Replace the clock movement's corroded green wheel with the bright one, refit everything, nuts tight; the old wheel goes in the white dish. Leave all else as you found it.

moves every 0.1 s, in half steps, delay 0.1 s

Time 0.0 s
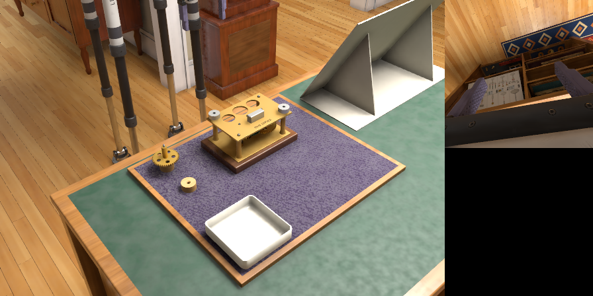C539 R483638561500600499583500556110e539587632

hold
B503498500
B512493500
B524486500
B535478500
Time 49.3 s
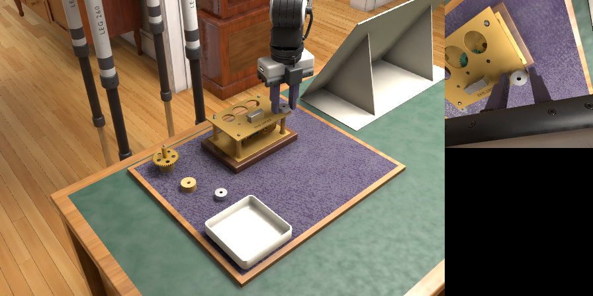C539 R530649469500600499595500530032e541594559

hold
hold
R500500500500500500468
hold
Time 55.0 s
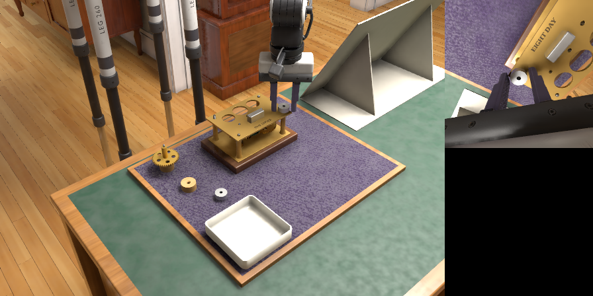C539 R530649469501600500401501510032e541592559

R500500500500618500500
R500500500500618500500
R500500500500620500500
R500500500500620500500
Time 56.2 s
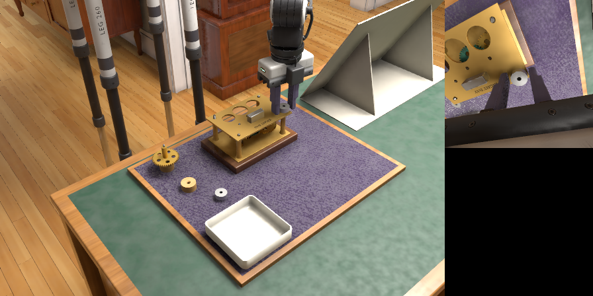C539 R530649469500600499592500538032e541595559

R500500500501528498500
hold
hold
R500500500500500500468
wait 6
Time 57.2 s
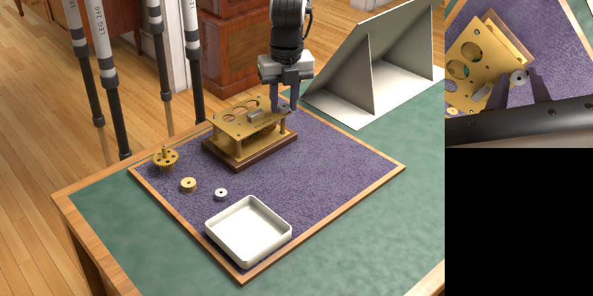C539 R530649469501600499598499518032e541595559

hold
hold
hold
R500500500500492500500
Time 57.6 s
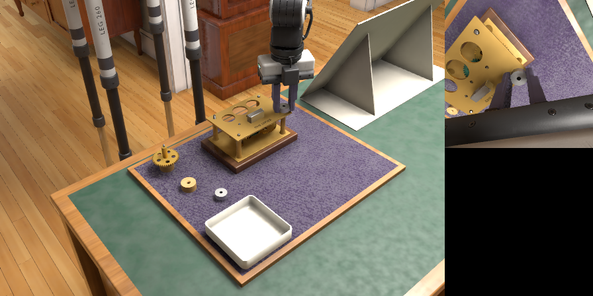C539 R530649469501600499598499518023e541595559

R500500500500452500500
R500500500500410500500
R500500500499388502500
R500500500499382502500
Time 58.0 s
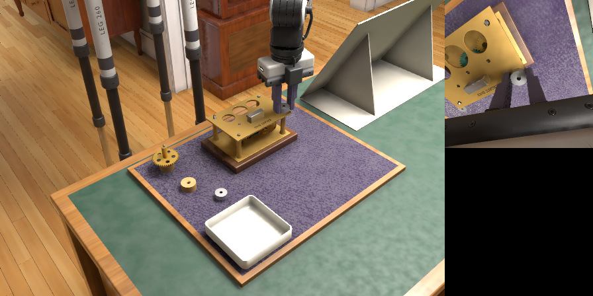C539 R530649469501600499588500548023e541594559

R500500500500382500500e500500500
R500500500500382500500
R500500500500382500500
R500500500500382500500
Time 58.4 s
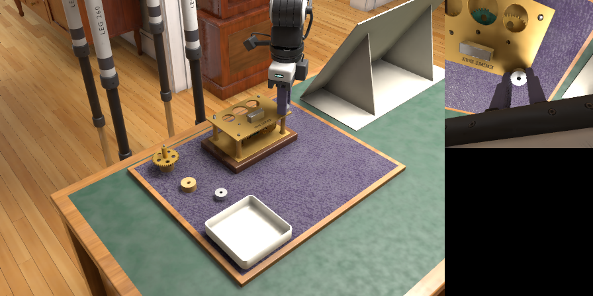C539 R530649469501600500523500597023e541593559

R500500500500382500500
R500500500500380500500e500500500
R500500500500380500500
R500500500500382500500
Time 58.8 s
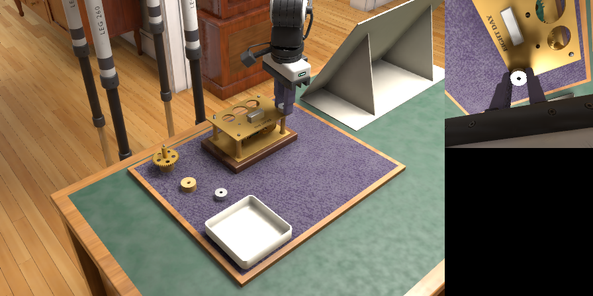C539 R530649469501600500442500582023e541592559

R500500500500382500500
R500500500500382500500
R500500500500382500500e500498500
R500500500500382500500
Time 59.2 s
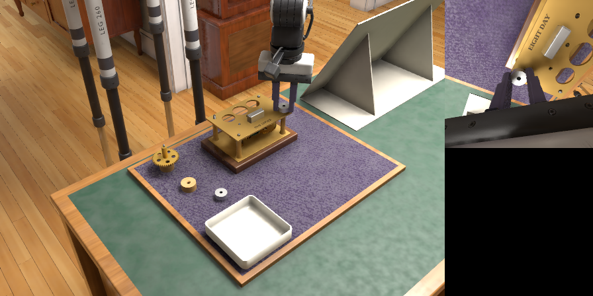C539 R530649469500600500401500511023e541591559

R500500500500382500500
R500500500500382500500
R500500500500382500500
R500500500500382500500e500496500
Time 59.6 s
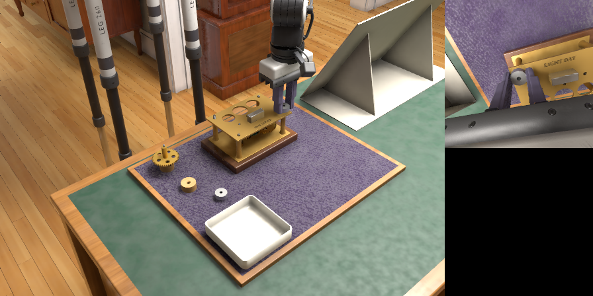C539 R530649469500600500419500441023e541590559

R500500500500382500500
R500500500500382500500
R500500500500382500500
R500500500500380500500
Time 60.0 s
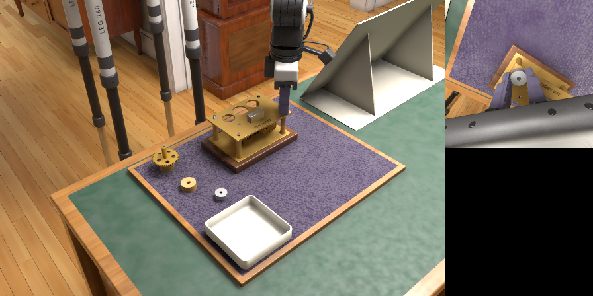C539 R530649469500600499501499400023e540588559

R500500500500380500500
R500500500500390500500e499494497
R500500500500430500500
R500500500500472500500
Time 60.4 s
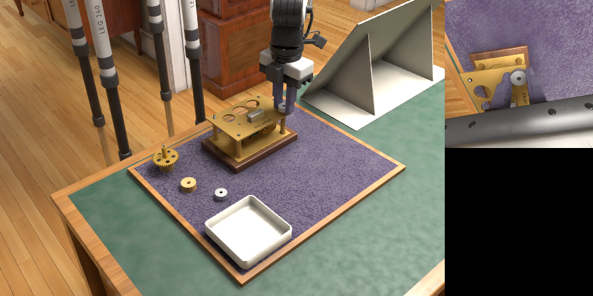C539 R530649469501600499575499433023e540586559

hold
hold
R500500500500500500510
R500500500500500500509
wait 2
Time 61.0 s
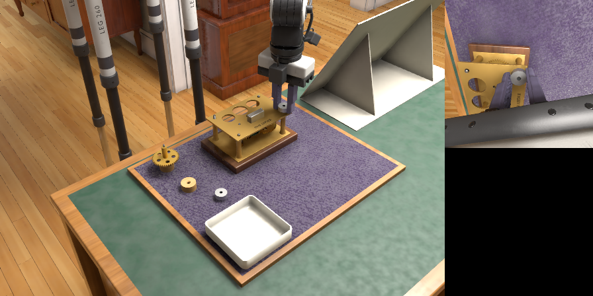C539 R530649469501600499582499443023e540586559

hold
hold
R500500500500508500500
R500500500500546500500
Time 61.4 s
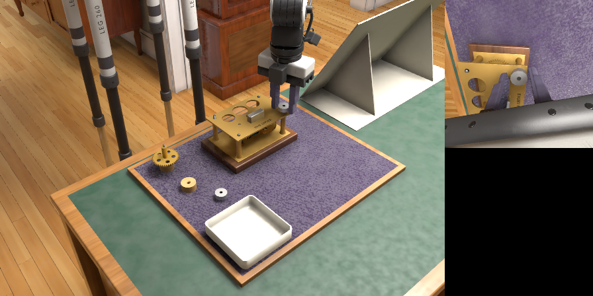C539 R530649469501600499582499443032e540586559

R500500500500590500500
R500500500500614500500
R500500500500618500500
R500502500500618500500
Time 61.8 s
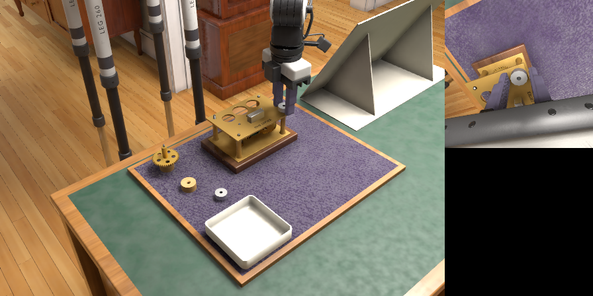C539 R530649469500600499542499409032e540587559

R500500500500618500500
R500500500500618500500
R500500500500618500500
R500500500500618500500
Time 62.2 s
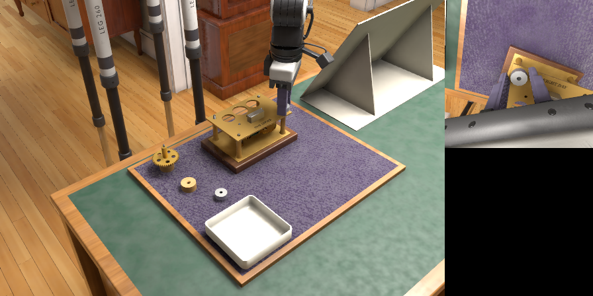C539 R530649469500600500460500408032e541589559

R500500500500618500500e501514498
R500500500500618500500
R498500499500618500500
R500498500500618500500
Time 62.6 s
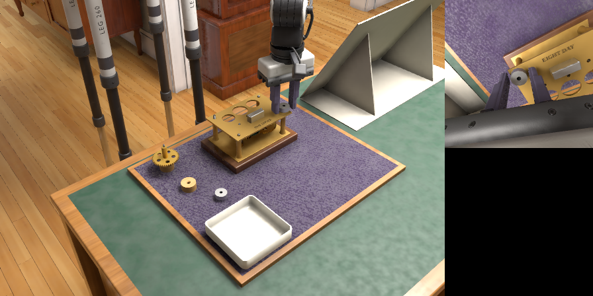C539 R530649469500600500405500469032e541591559

R500500500500618500500
R500500500500618500500
R500500500500618500500
R500500500500618500500
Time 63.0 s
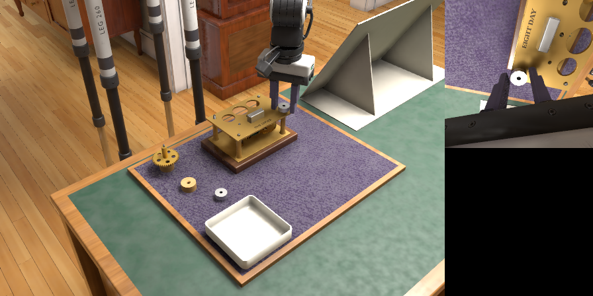C539 R530649469501600500414501550032e541592559

R500502500500618500500
R500502500500618500500
R500500500500618500500
R500500500500618500500
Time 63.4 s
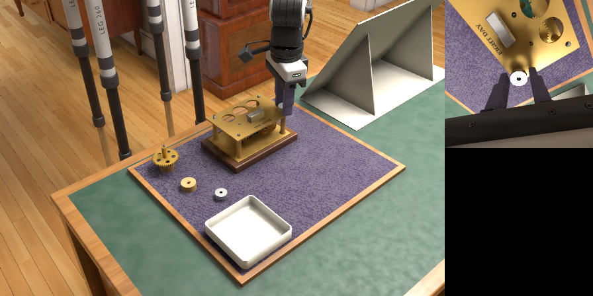C539 R530649469501600499480501598032e541593559

R500500500500618500500
R500500500500618500500
R500500500500618500500
R500500500500618500500
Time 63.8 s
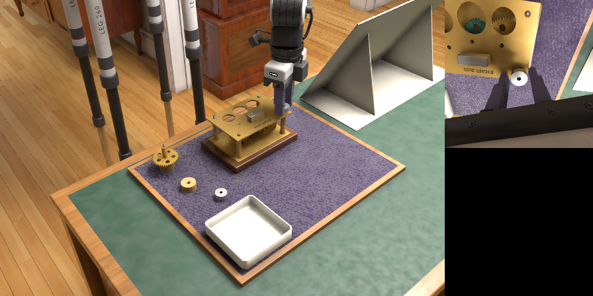C539 R530649469500600499552501586032e541593559

R500500500500612500500e500510496
R500498500500572500500
R500500500500528500500
hold
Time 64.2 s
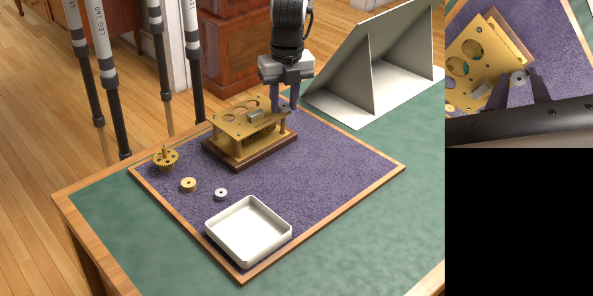C539 R530649469500600499597500523032e541595559

hold
R500500500500500500468
hold
hold
hold
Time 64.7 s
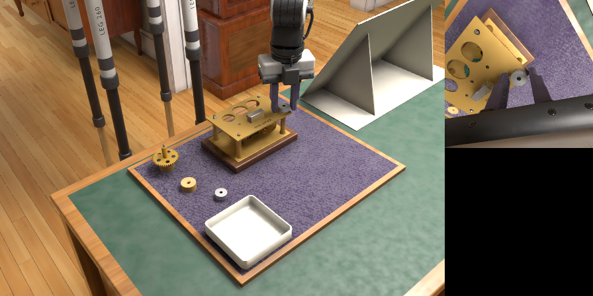C539 R530649469500600499598500518032e541595559

hold
hold
R500500500500492500500
R500500500500452500500
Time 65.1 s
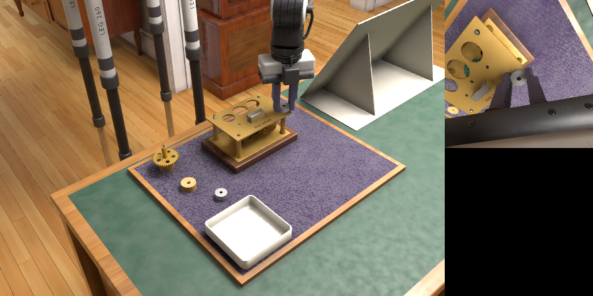C539 R530649469500600499598500518023e541595559

R500500500500410500500
R500500500500388500500
R500500500500382500500
R500500500500382500500e500500496
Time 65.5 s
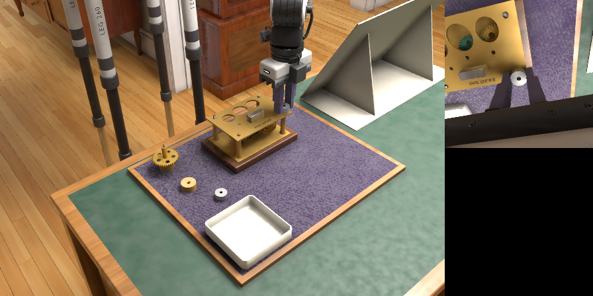C539 R530649469500600499569500572023e541594559

R500500500502382501500
R500500500500382500500
R500500500500382500500
R500500500500382500500
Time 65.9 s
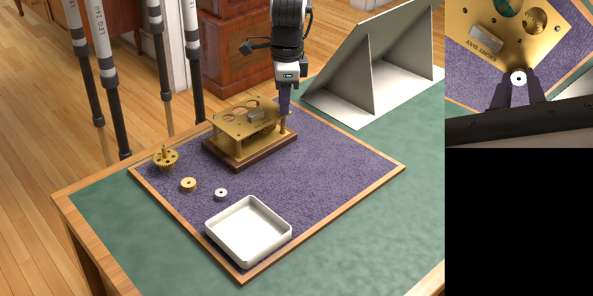C539 R530649469501600499491501600023e541593559

R500500500500380500500
R500500500500380500500e500498500
R500500500500382500500
R500500500500382500500
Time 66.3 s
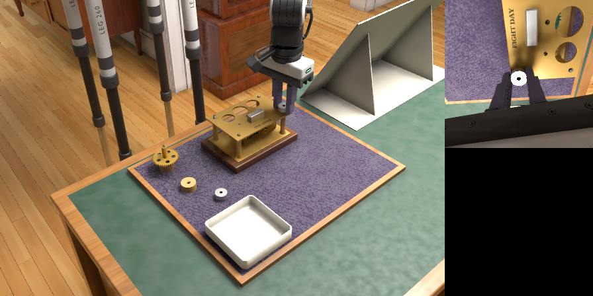C539 R530649469501600499426501567023e541592559

R500500500500382500500
R500500500500382500500
R500500500500382500500e500500500
R500500500500382500500
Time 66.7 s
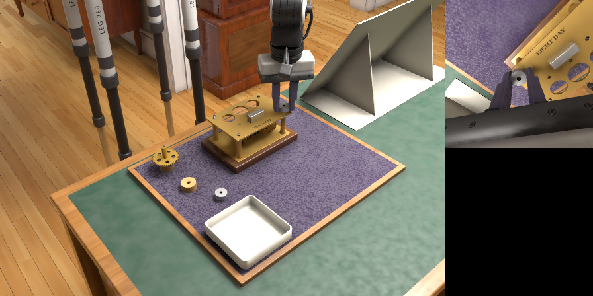C539 R530649469501600500402501479023e541590559

R500500500500382500500
R500500500500382500500
R500500500500382500500
R500500500500382500500
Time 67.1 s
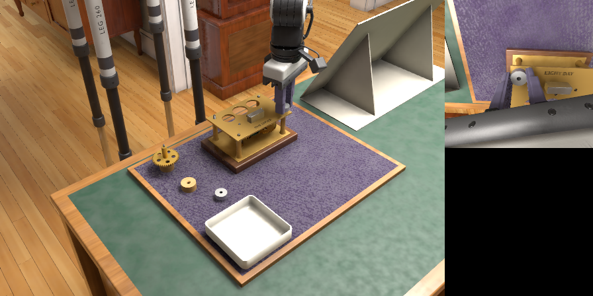C539 R530649469500600500442500419023e541590559

R500500500500382500500
R500500500500382500500e500498500
R500500500500380500500
R500500500500380500500
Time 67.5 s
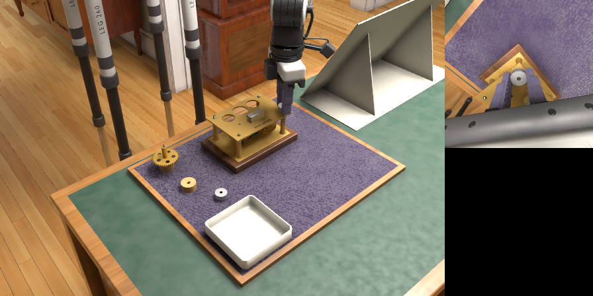C539 R530649469500600500522500402023e540588559

R500500500500390500500
R500500500500430500500
R500500500500472500500
hold
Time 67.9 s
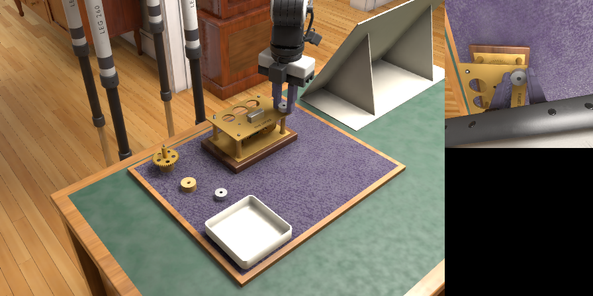C539 R530649469500600499581500441023e540586559

hold
R500500500500500500510
R500500500500500500509
hold
hold
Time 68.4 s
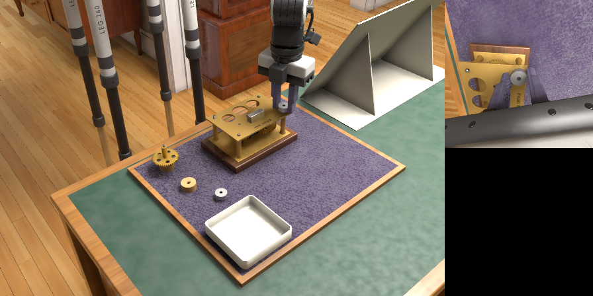C539 R530649469500600499582500443033e540586559

R500500500500508500500
R500500500500548500500
R500500500500592500500
R500500500500616500500
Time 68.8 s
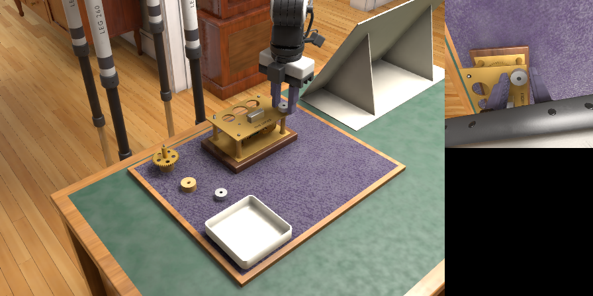C539 R530649469500600500568500426032e540586559

R500500500500622500500
R500500500498622499500
R500500500498622499500
R500500500500622500500
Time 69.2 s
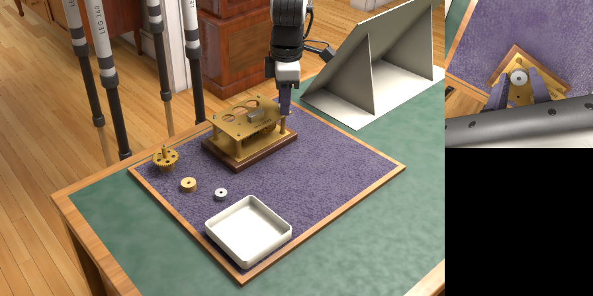C539 R530649469500600499488499401032e540588559

R500500500500622500500
R500500500500622500500e501514498
R500500500500622500500
R501502498500622500500
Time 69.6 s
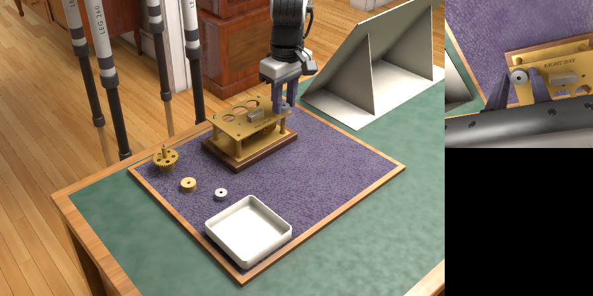C539 R530649469500600499416500446032e541590559

R500500500500622500500
R500500500500622500500
R500500500500622500500
R500500500500622500500
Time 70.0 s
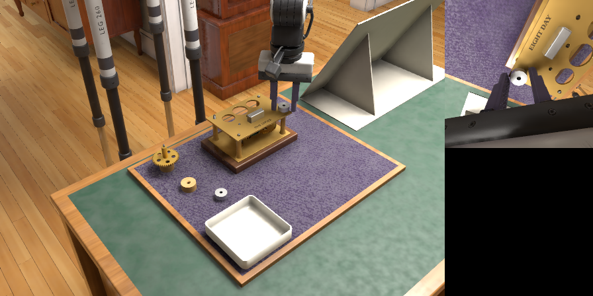C539 R531649469500600500404500529032e541591559

R498500499500622500500
R498500499500622500500
R500500500500614500500
R500500500500574500500
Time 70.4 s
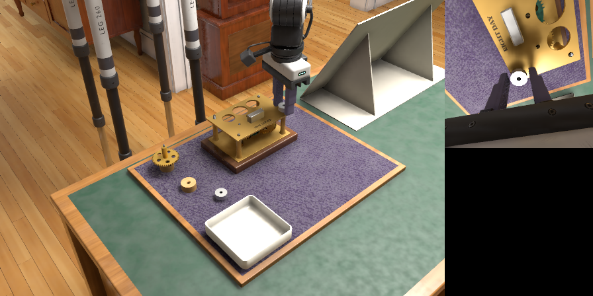C539 R530649469500600500461501592032e541592559

R500500500500530500500
hold
hold
R500500500500498500468
hold
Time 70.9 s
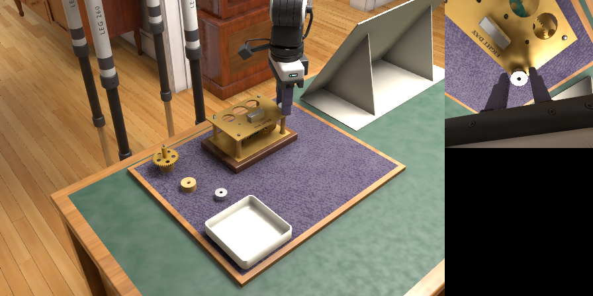C539 R530649469500600499483501598032e541593559

hold
hold
hold
hold
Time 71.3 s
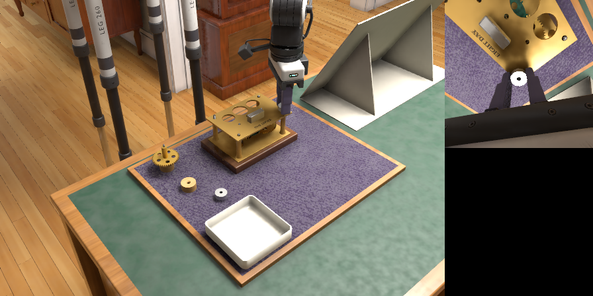C539 R530649469500600500482501598024e541593559

R500500500500492500500
R500500500500452500500
R500500500500408500500e500500500
R500500500500384500500
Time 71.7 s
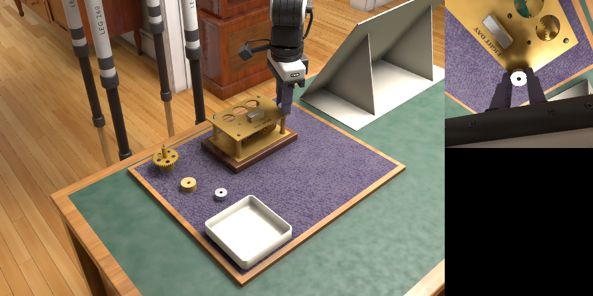C539 R530649469500600499469501595023e541592559

R500500500500378500500
R500500500500378500500
R500500500500378500500e500496500
R500500500500378500500
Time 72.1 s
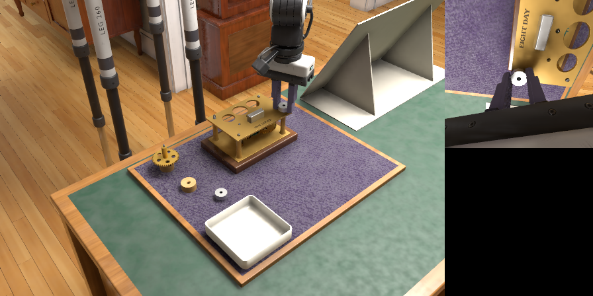C539 R530649469500600499408501540023e541591559

R499500502500378500500
R499500502500378500500
R499500502500378500500e500498500
R499500502500378500500
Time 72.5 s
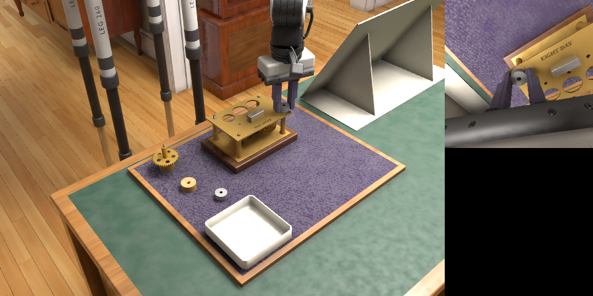C539 R531649469501600499406500465023e541590559

R499500502500378500500
R497500501500378500500
R498500499500378500500
R498500499500378500500
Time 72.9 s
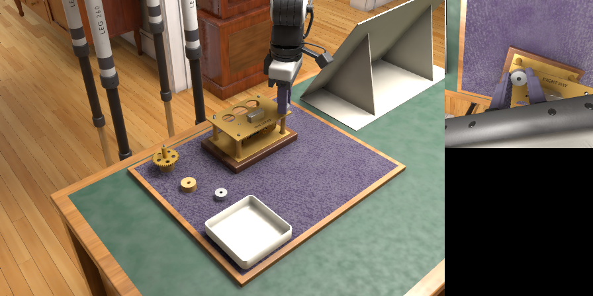C539 R531648469501600499477500403023e540589559

R498500499500378500500
R498500499500378500500e500498500
R500500500500386500500
R500498500499426502500
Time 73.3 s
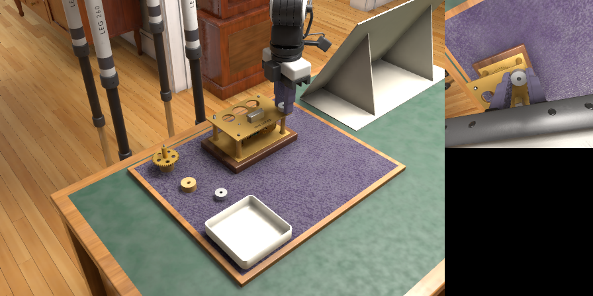C539 R530648469501600500560499420023e540587559

R500496500499470502500
hold
hold
hold
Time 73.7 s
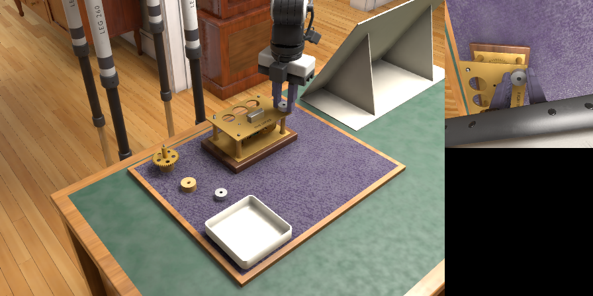C539 R530648469500600499582500443023e540586559

R500498500500500500510
R500498500500500500509
hold
hold
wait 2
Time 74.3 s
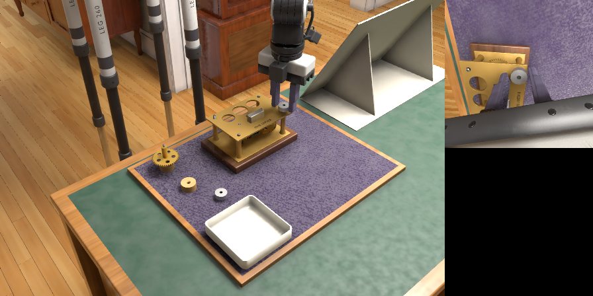C539 R530648469500600499583500444032e540586559

R500502500500524500500
R500502500500566500500
R500502500500596500500
R498500499500608500500
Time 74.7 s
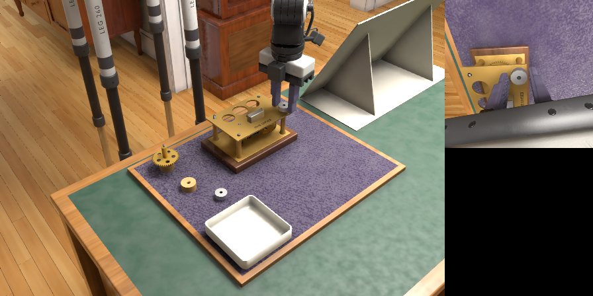C539 R530648469500600499569500428032e540587559

R498500499500610500500
R500502500498610499500
R500502500498610499500
R500502500500610500500
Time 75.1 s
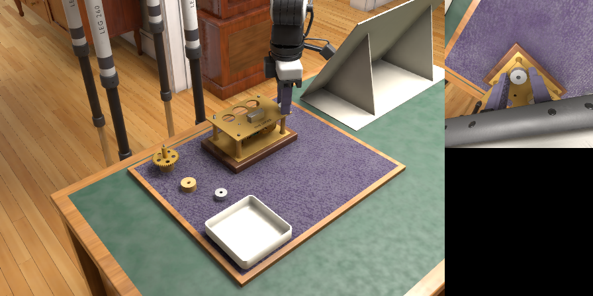C539 R530648469500600500509500400032e540588559

R500500500500610500500
R500502500500610500500
R500502500500610500500
R500502500500608500500
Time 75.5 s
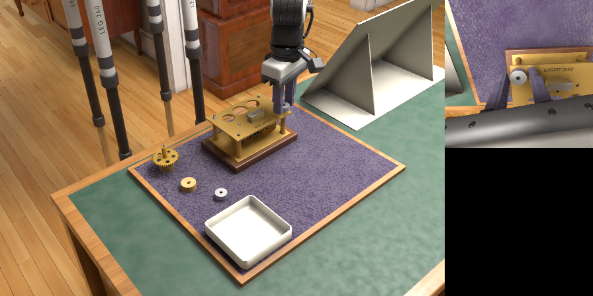C539 R530648469500600499428500430032e541590559

R500500500500586500500
R500500500500544500500
hold
hold
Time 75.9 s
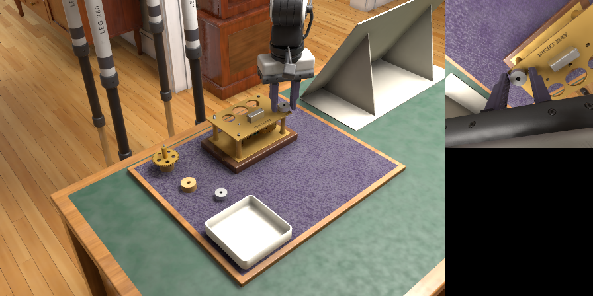C539 R530649469500600500402500481032e541591559

R500500500500500500468
hold
hold
hold
hold
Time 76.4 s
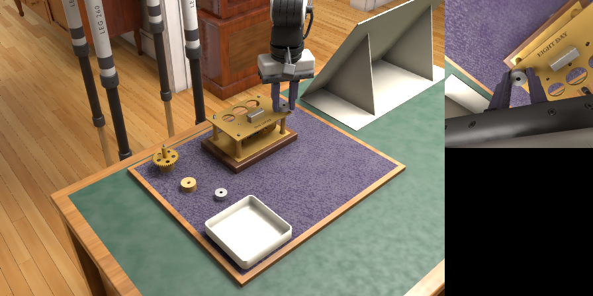C539 R530649469500600500402500482024e541591559

hold
R500500500500492500500
R500500500500456500500e500502504
R500500500500416500500
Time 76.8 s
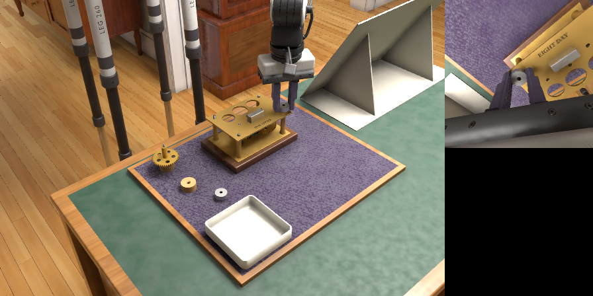C539 R530649469500600500402500480023e541591559

R500500500500396500500
R500500500500392500500
R500500500500390500500e500496500
R500500500500390500500
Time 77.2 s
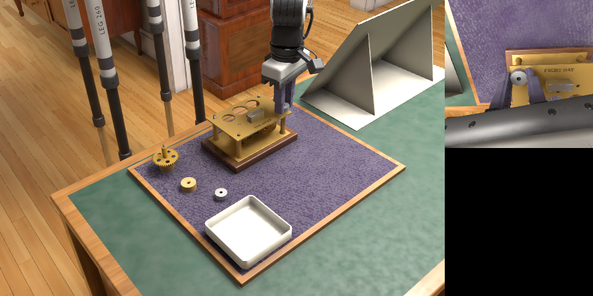C539 R530649469500600499443500418023e541589559

R500500500500390500500
R500500500500390500500
R500500500500390500500
R500500500500392500500e500498500
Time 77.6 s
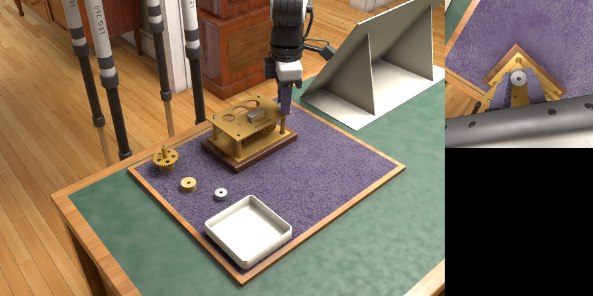C539 R530649469500600499519499402023e540588559

R500500500500392500500
R500500500500398500500
R500496500500434500500
R500494500500474500500
